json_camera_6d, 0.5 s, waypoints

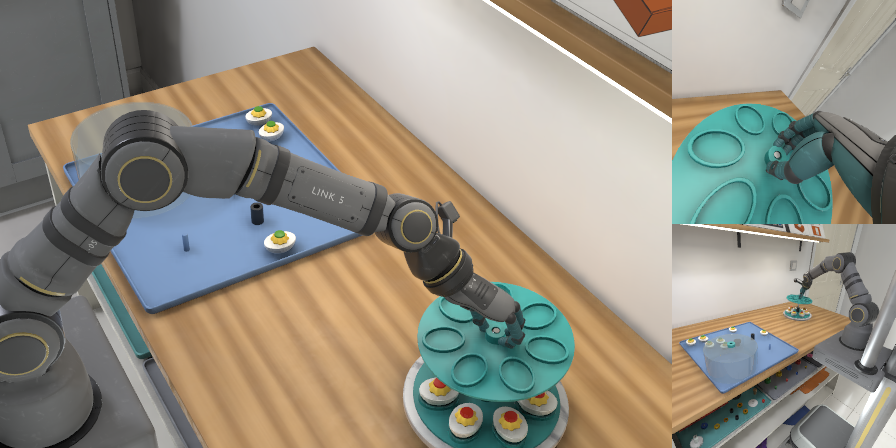R 208 139 1194, 18 60 78, 82 36 -46, 17, tips 12 23 104, 20 54 105, 5 53 105. Base. Camera 1021, 0 -77 -64
{"arm": {"position": [0.208, 0.139, 1.194], "rotation": [0.551, -0.720, 0.423, 0.816, 0.357, -0.456], "gripper": 0.017, "thumb": [0.012, 0.023, 0.104], "index": [0.020, 0.054, 0.105], "middle": [0.005, 0.053, 0.105]}, "base": [0.000, 0.000, 0.000]}

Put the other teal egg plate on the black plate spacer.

{"arm": {"position": [0.208, 0.181, 1.228], "rotation": [0.551, -0.719, 0.423, 0.816, 0.356, -0.455], "gripper": 0.003, "thumb": [0.015, 0.043, 0.098], "index": [0.019, 0.043, 0.101], "middle": [0.004, 0.044, 0.101]}, "base": [0.000, 0.000, 0.000]}
